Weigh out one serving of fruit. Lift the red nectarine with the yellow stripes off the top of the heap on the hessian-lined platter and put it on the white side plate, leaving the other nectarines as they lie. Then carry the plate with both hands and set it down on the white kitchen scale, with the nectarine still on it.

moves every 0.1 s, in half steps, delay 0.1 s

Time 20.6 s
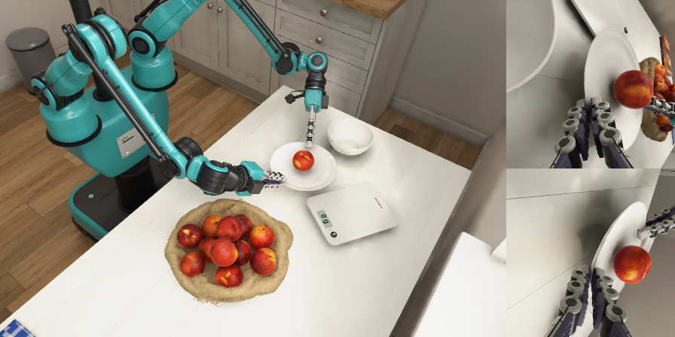C548 R527718437569556546542417537004e414622455 L552718476492559420481420443004e475620549

R576492429498502498500 L580494424
R578494430 L580496426500502498500
R577496435500502496500 L578498430
R575500439500502496500 L575500437
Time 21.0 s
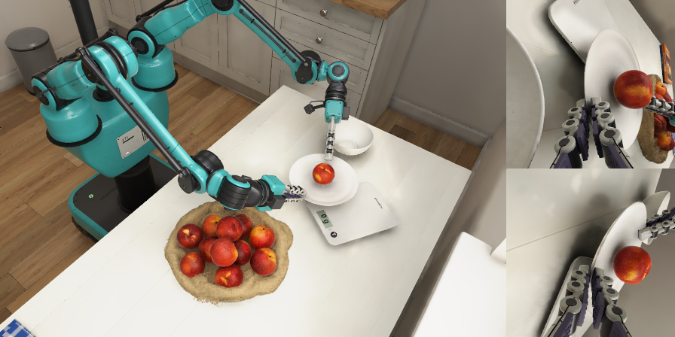C548 R541718425569556546543418537004e420632450 L566717463490559420481420443004e482631543

R572502443 L572502441
R567504450 L566504448
R559506457 L559506455
R550508466 L552510462
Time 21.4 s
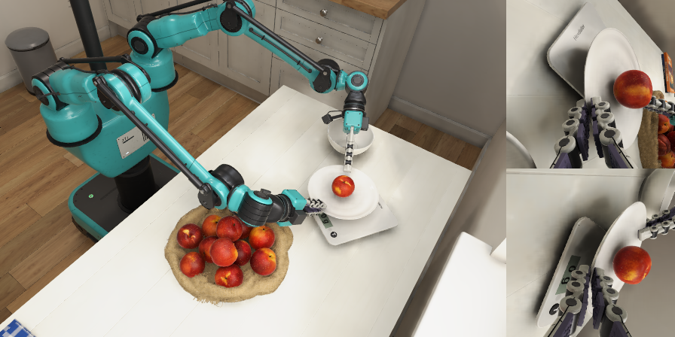C548 R553719415569556545543417536004e427646445 L578719453490559420480420443004e489645538

R543512471 L543514469
R534514478498502498500 L533516476
R524516485 L524518483
R515516492 L515516490500500500500
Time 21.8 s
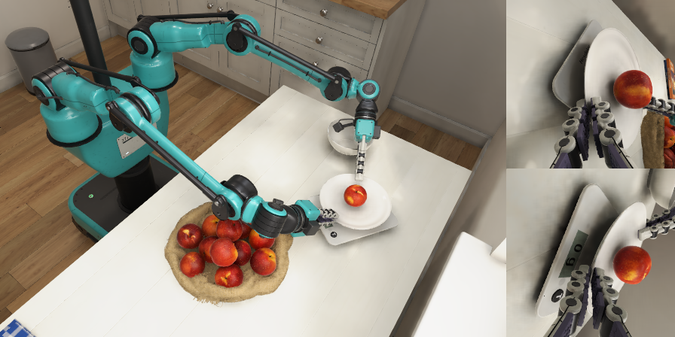C548 R561722410570556545543417536004e431660442 L586722448490559420480420444004e494659535

R508512497 L505514495
R502506500
hold
hold
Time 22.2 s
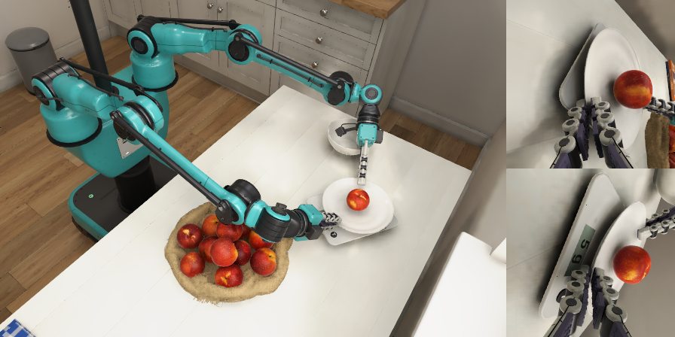C548 R562725409570556545543417536004e432667441 L588725447490559420480420444004e495667534

hold
R498498502500500498512 L498498500502500498512
hold
hold
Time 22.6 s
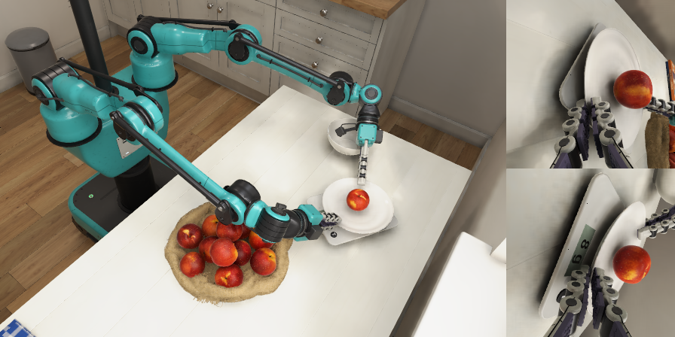C548 R562724409570555545543417536006e432667441 L588724447490559420480420444007e495667534

hold
R496498498 L498496502502500500500
R491494495 L499490510506500499500
R482488488 L501480522512500499500
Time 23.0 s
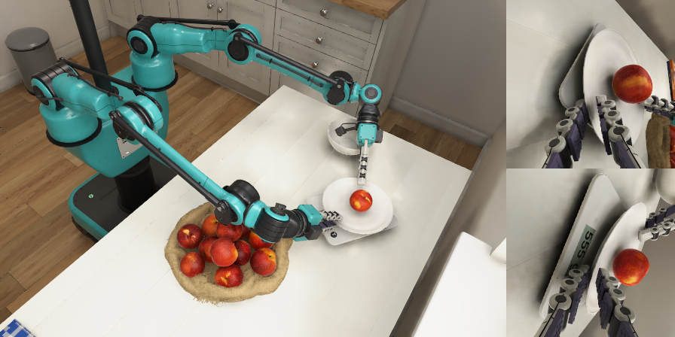C548 R562725409570555545542417536017e432667441 L588724447490560420480420443017e495667534

R471480479 L502468536520500498500
R460468472 L501454544524500495500
R454454467 L501442546524500495500
R451444463500500500516 L500434548520500498515
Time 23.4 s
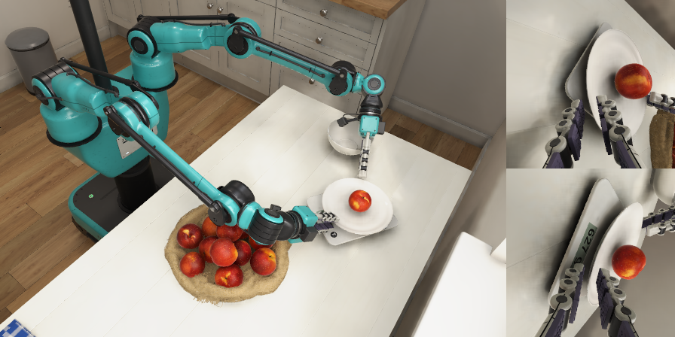C548 R558722406570555545542417536018e430662440 L588719453491568427479427435018e494662535

R454436465 L497428547516500498500
R458436471500500500529 L497430543510500499528
R465440474 L497436539506500499500
R469448479 L498444532504500500505
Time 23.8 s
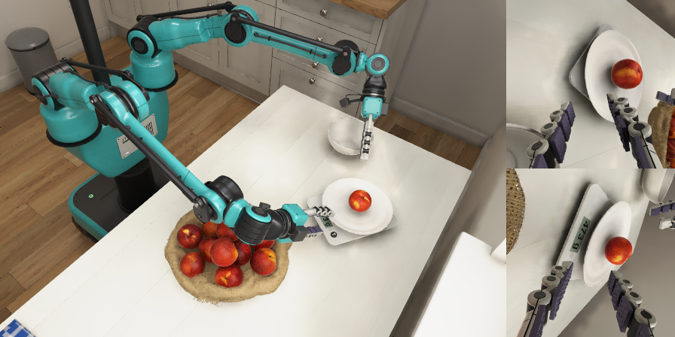C548 R550712400571555544542417536047e426654438 L589708461492574434478434429046e492653537

R476456483500500500503 L497454527
R480468486 L498466520
hold
hold
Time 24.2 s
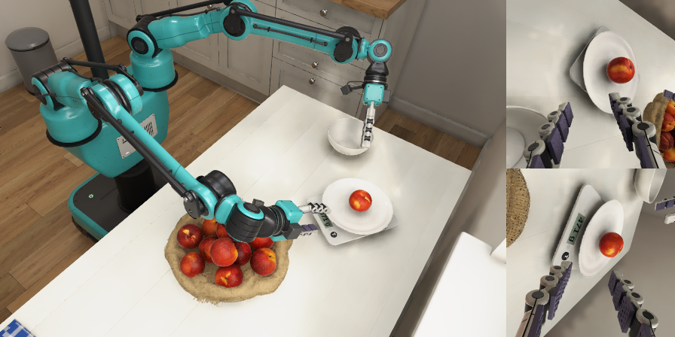C548 R547705397570555544542417536050e423649438 L589701465492575435478435428050e491649539

hold
hold
hold
R498494502 L496496500
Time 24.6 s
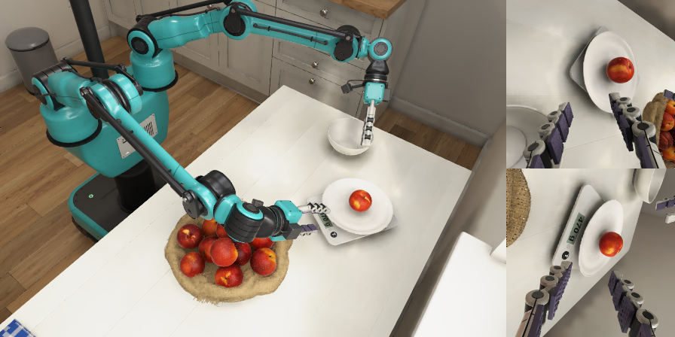C548 R546705397570555544542417536050e422648438 L589701465492575435478435428050e491648539

hold
L496496500
hold
L496496500
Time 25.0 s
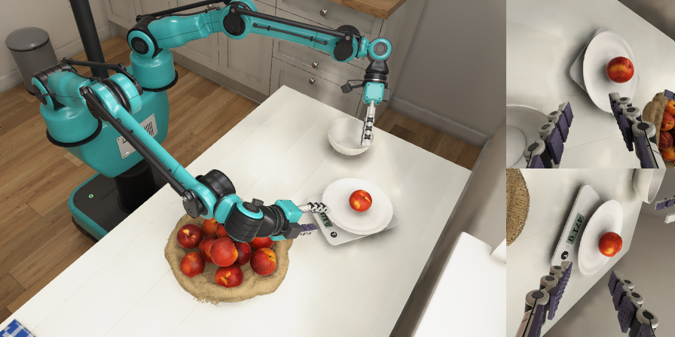C548 R546705397570555544542417536050e422648438 L589701465492575435478435428050e491648540

hold
hold
hold
hold
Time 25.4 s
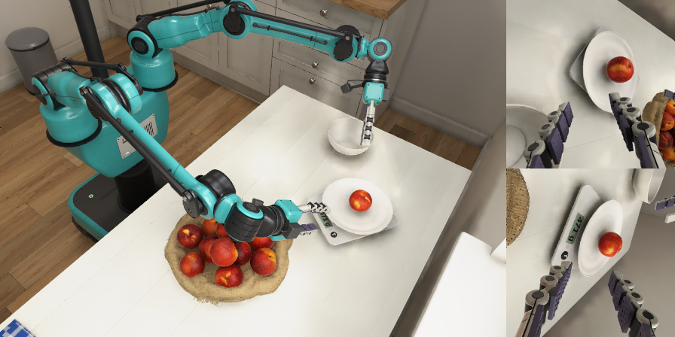C548 R546705397570555544542417536050e422648438 L588701465492575435478435428050e491648540

hold
hold
hold
hold
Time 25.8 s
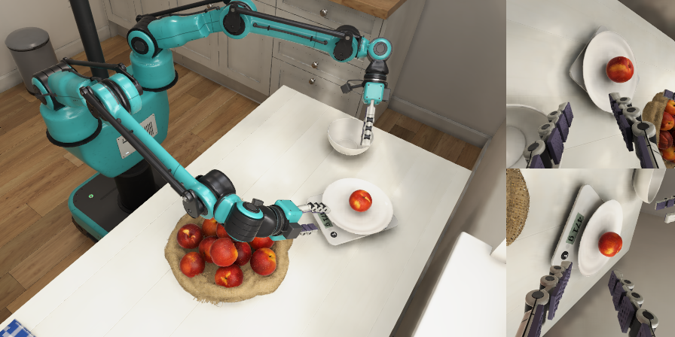C548 R546705397570555544542417536050e422648438 L588701465492575435478435428050e491648540

hold
hold
hold
hold
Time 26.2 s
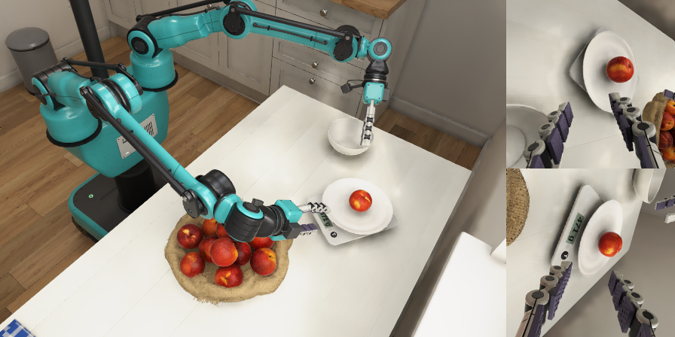C548 R546705397570555544542417536050e422648438 L588701465492575435478435428050e491648540

done
